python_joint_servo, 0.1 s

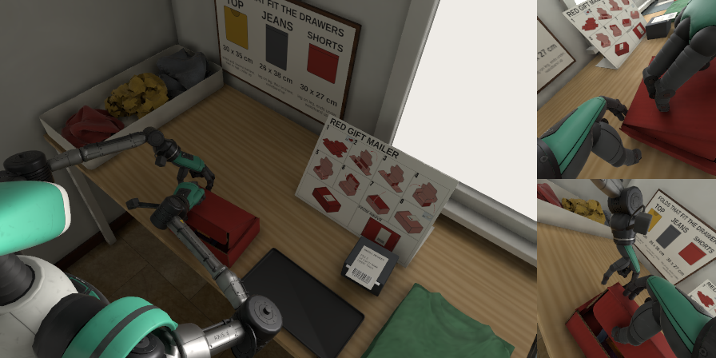R joints 53 24 -68 111 13 -74 57, 492 53 908, 22 8 -97, 92 31 23, 60, tips 16 9 124, 23 84 125, 6 84 125, -10 40 66, -21 39 60. L joints 71 33 -75 65 97 -56 -24, 588 106 852, -22 -12 -97, -65 76 5, 63, tips 15 -8 125, 23 -87 125, 6 -85 125, -10 -40 66, -22 -39 59. Torso joints 272. Base. Camera -21 -493 1854, 57 31 -76, 49 -87 1
right.servo_j([0.923, 0.418, -1.186, 1.934, 0.223, -1.299, 0.995])
right.gripper.move(0.060)
right.move_thumb(0.016, 0.009, 0.124)
right.move_index(0.023, 0.084, 0.125)
right.move_middle(0.006, 0.084, 0.125)
right.move_ring(-0.010, 0.040, 0.066)
right.move_little(-0.021, 0.039, 0.060)
left.servo_j([1.243, 0.575, -1.301, 1.126, 1.701, -0.973, -0.417])
left.gripper.move(0.063)
left.move_thumb(0.015, -0.008, 0.125)
left.move_index(0.023, -0.087, 0.125)
left.move_middle(0.006, -0.085, 0.125)
left.move_ring(-0.010, -0.040, 0.066)
left.move_little(-0.022, -0.039, 0.059)
torso.move(0.272)
base.move(0.000, 0.000, 0.000)

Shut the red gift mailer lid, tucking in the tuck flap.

right.servo_j([0.855, 0.467, -1.221, 1.977, 0.066, -1.212, 1.058])
right.gripper.move(0.057)
right.move_thumb(0.013, 0.013, 0.124)
right.move_index(0.023, 0.087, 0.125)
right.move_middle(0.006, 0.087, 0.125)
left.servo_j([1.242, 0.575, -1.301, 1.127, 1.702, -0.976, -0.420])
left.gripper.move(0.061)
left.move_index(0.025, -0.083, 0.125)
left.move_little(-0.021, -0.040, 0.060)
